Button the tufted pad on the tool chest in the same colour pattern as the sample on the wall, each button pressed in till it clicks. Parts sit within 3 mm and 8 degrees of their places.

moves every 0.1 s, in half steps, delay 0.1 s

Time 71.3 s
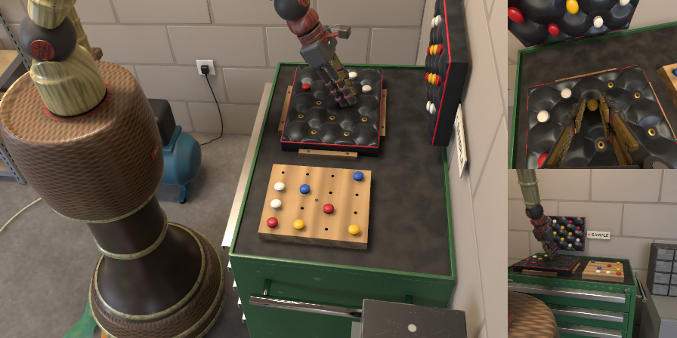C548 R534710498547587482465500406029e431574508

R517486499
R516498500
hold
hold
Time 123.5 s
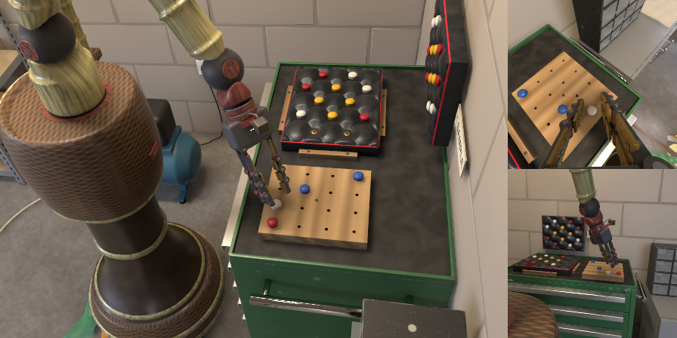C548 R484706417528587459417500445036e408565476

R489502472
hold
hold
hold
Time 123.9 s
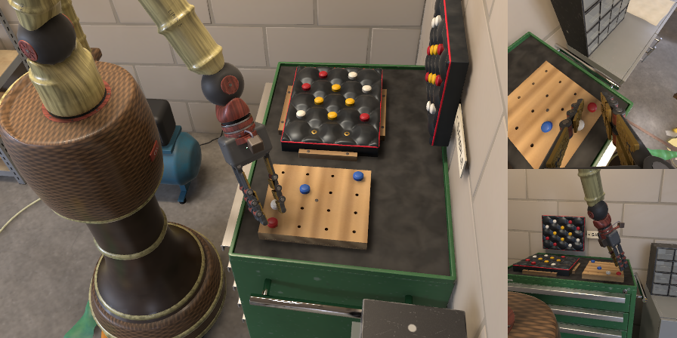C548 R482708409524587457413500451036e409567473

hold
hold
R500498503
hold
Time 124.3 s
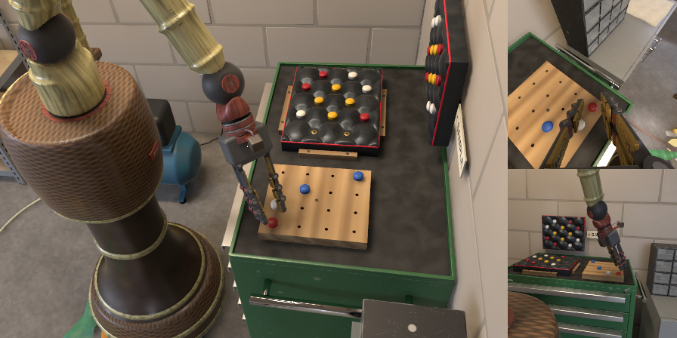C548 R482708409524587456413500451036e409567473

R500498503
hold
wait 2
R495510504e513510494
R494522505e519516492
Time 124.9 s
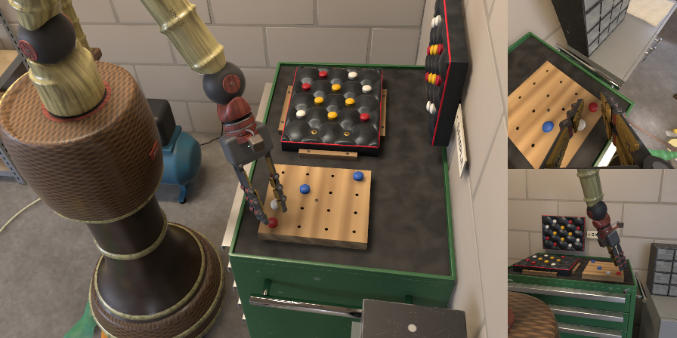C548 R482708409524587456413500451036e409567473

R494530505
R497524503
R498518501
R498510501
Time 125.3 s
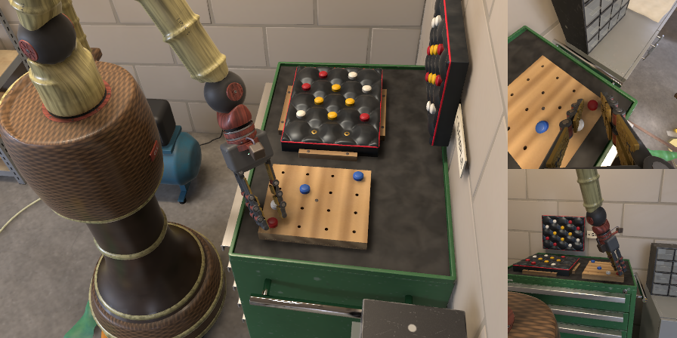C548 R482715410524587456413500451036e412571472

hold
R497502503
hold
R497502503502500499464
hold
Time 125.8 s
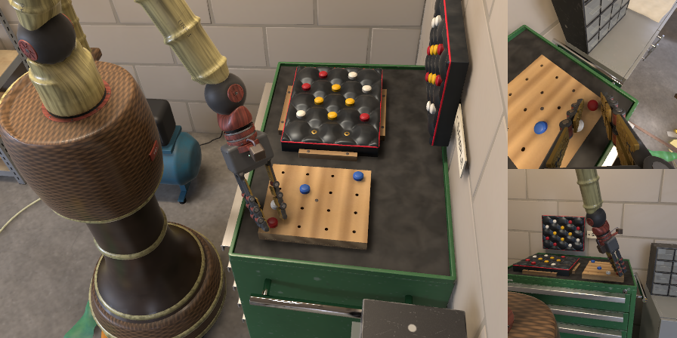C548 R482715410524587456413500451036e412571472

hold
hold
hold
hold
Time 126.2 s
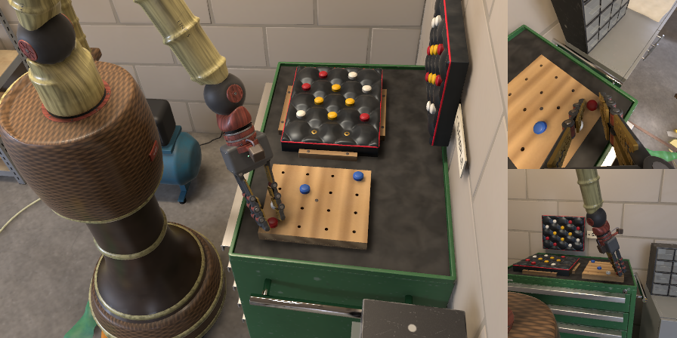C548 R482715409524587456413500451026e412571471

hold
hold
hold
hold
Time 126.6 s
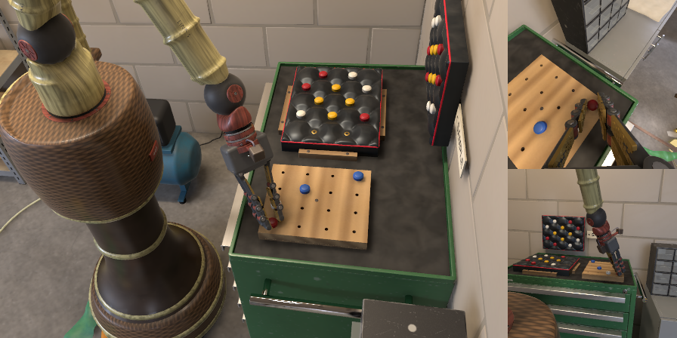C548 R482715409524587456413500451022e412571471

R498494501
R498482501
R497464503
R497450503
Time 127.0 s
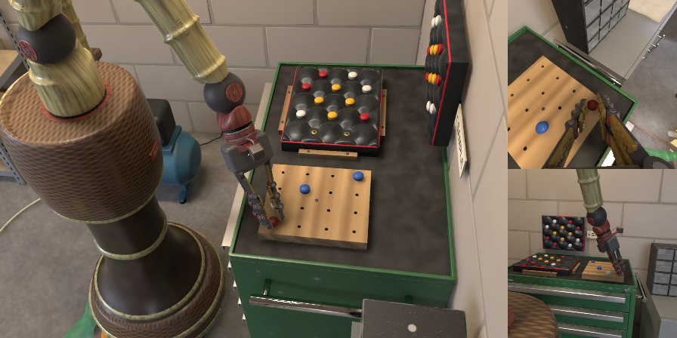C548 R482713409525587457413500451022e412570472

R505448515500498500500
R520456533500492500500
R538468554498484501500
R552478574498478501500
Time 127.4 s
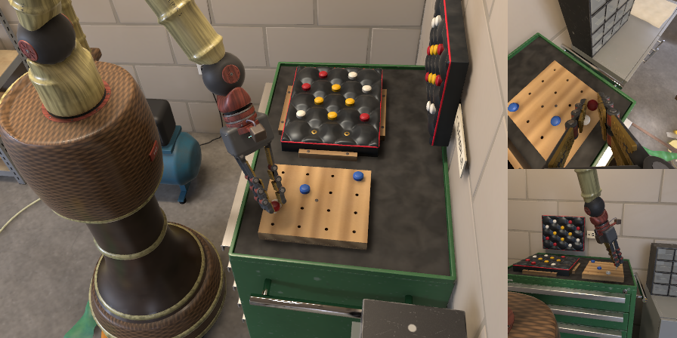C548 R485704414526587457415501448022e409564475

R560486586500476500500
R561492590502474499500
R562494589502474499500
R561498587502474499500
